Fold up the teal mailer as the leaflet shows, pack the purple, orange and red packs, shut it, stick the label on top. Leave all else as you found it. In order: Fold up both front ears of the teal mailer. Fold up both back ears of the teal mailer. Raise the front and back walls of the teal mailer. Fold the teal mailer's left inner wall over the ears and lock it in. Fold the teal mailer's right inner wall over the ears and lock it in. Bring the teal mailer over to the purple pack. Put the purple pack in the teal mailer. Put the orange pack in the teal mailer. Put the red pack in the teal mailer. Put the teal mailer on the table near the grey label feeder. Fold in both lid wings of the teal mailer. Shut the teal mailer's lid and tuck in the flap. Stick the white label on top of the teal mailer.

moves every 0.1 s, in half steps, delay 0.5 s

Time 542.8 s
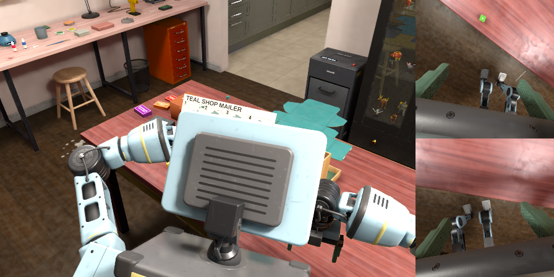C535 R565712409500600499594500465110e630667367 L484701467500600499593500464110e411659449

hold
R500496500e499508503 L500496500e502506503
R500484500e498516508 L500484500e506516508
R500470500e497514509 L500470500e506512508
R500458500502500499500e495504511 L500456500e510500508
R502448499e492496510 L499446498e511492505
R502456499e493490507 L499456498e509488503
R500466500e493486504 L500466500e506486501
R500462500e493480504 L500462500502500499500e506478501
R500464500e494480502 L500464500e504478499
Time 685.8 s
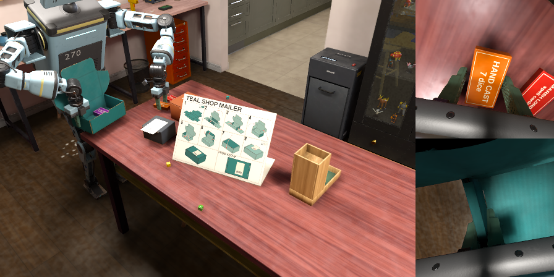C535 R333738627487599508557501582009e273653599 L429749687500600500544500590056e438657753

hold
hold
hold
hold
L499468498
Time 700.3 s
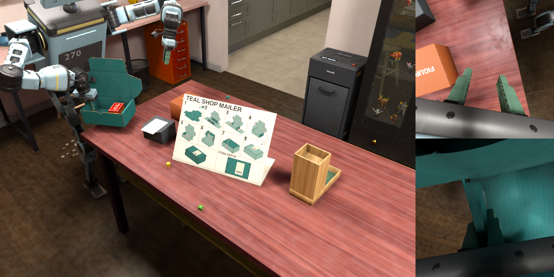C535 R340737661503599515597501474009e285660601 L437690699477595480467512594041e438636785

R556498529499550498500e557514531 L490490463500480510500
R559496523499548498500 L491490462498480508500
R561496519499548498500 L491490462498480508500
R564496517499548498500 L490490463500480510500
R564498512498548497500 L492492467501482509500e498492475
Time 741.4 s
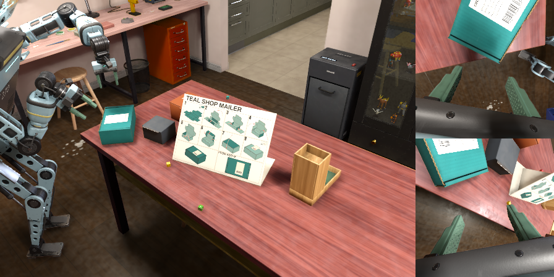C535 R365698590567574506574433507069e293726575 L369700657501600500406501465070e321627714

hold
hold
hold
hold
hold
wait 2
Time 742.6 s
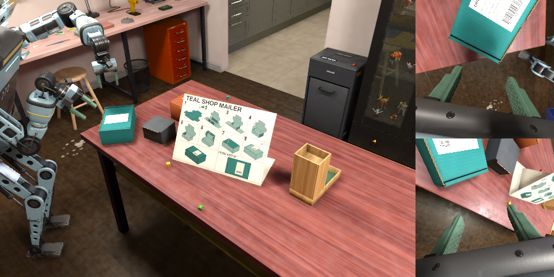C535 R365698590567574506574433507069e293725575 L370700657501600500406501466070e321627713

hold
hold
hold
hold
hold
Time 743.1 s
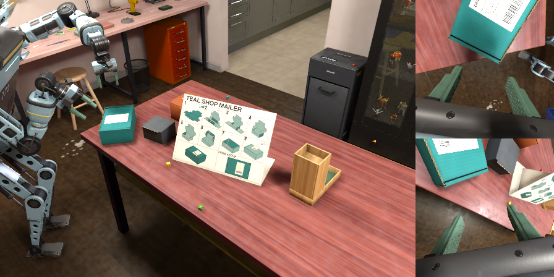C535 R365698590567574506574433507069e293725575 L370700657501600500406501466070e321627713

done
